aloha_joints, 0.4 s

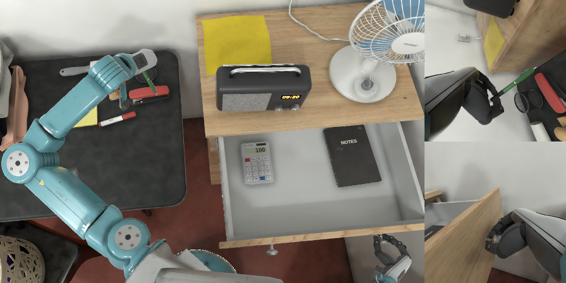R joints 64 73 -74 123 3 -48 148, 586 -288 62, 56 56 -61, 70 -71 0, 17, tips 16 31 123, 22 57 123, 5 68 124. L joints 86 98 -52 108 70 -67 -17, 495 592 257, 13 60 -79, -96 29 5, 0, tips 17 -36 106, 19 -55 108, 6 -45 65. Torso joints 153. Camera 236 86 1059, 25 21 -95, 64 -77 -1
[1.509, 1.712, -0.903, 1.882, 1.222, -1.173, -0.298, 0.00, 0.017, -0.036, 0.106, 0.019, -0.055, 0.108, 0.006, -0.045, 0.065, 1.117, 1.281, -1.295, 2.152, 0.056, -0.845, 2.584, 0.18, 0.016, 0.031, 0.123, 0.022, 0.057, 0.123, 0.005, 0.068, 0.124, 0.153]

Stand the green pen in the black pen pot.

[1.421, 1.648, -0.966, 1.657, 0.957, -0.906, -0.364, 0.00, 0.018, -0.039, 0.105, 0.019, -0.052, 0.106, 0.006, -0.044, 0.065, 1.112, 1.298, -1.295, 2.152, 0.049, -0.829, 2.589, 0.02, 0.010, 0.063, 0.108, 0.021, 0.051, 0.121, 0.005, 0.047, 0.114, 0.153]
